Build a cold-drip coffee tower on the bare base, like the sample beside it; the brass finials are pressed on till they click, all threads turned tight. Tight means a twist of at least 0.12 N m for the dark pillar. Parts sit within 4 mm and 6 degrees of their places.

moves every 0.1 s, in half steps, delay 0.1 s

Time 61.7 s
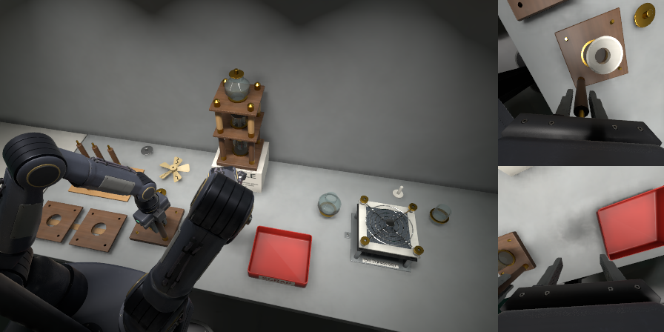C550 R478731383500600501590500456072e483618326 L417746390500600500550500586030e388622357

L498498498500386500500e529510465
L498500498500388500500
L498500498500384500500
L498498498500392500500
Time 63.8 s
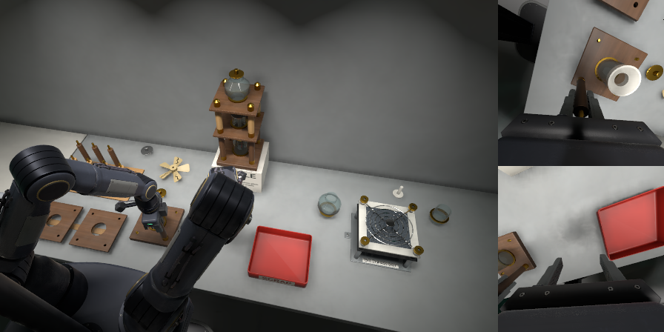C550 R478731383500600501590500456072e483618327 L417747390500600500501500600021e393624351

L498498498500614500500
L498498498500614500500
L498498498500614500500
L498498498500616500500
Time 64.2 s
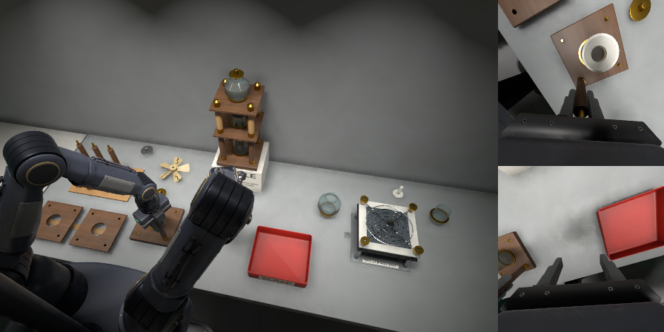C550 R478731383500600501590501456072e483618327 L417747390500600500574500568021e387622359

L498498498500614500500
L498498498500614500500
L498498498502616500500
L498498498502616500500
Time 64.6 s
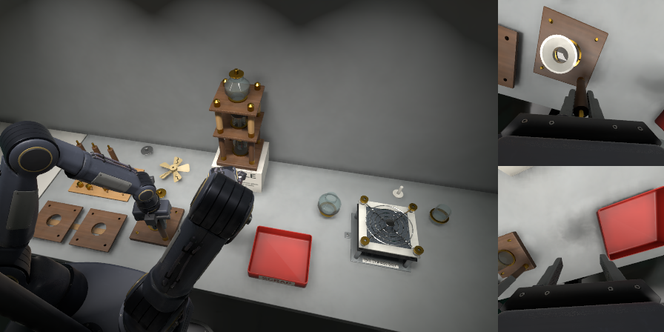C550 R478731383500600501590501456072e483618326 L417747390500600500600500492021e380622367

L498498498500612500500
L498498498500616500500
L498498498500616500500
L498500498500614500500
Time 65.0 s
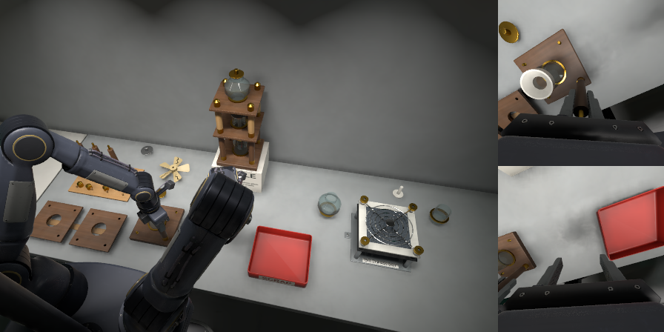C550 R478731383500600501590501456072e483618326 L417747390500600500562500422021e374624375

L498500498500614500500
L498500498500616500500
L498500498500616500500
L498500498500614500500
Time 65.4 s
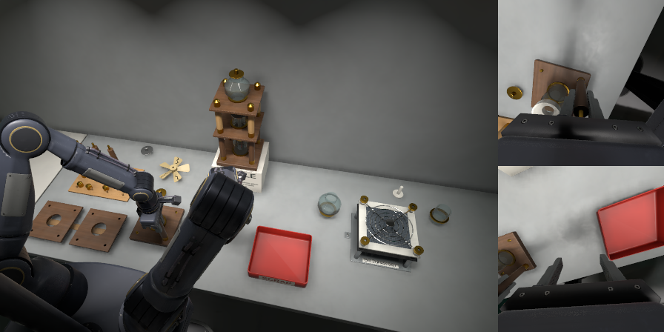C550 R478731383500600501590500456072e483618326 L417747390500600500485500401021e368627382

L498500498500614500500
L498500498500614500500
L498500498500614500500
L498500498500612500500
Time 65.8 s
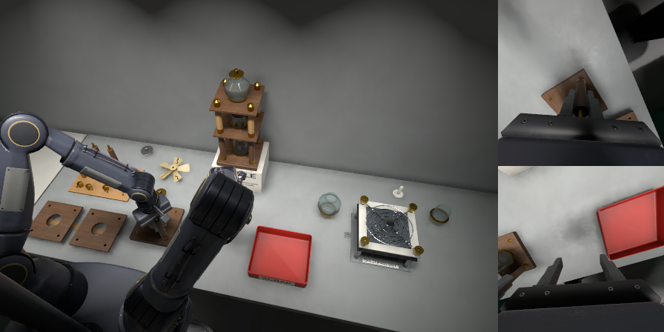C550 R478731383500600501590500456072e483618326 L417747390500600500418500443021e363631389

L498500498500616500500
L498500498500614500500
L498500498500614500500
L498500498500614500500
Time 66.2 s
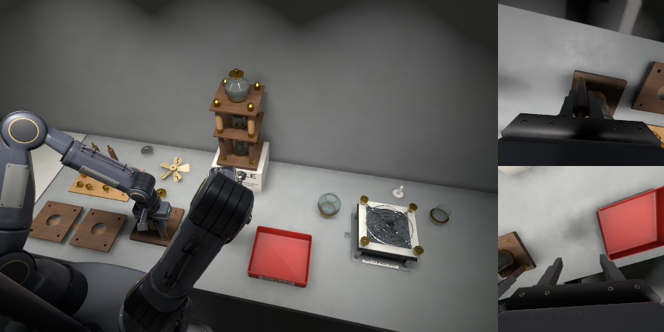C550 R478731383500600501590500456072e483618326 L417747390500600500402500521021e358636395

L498500498500614500500
L498500498500608500510e479532527
L498500498500570500509
hold
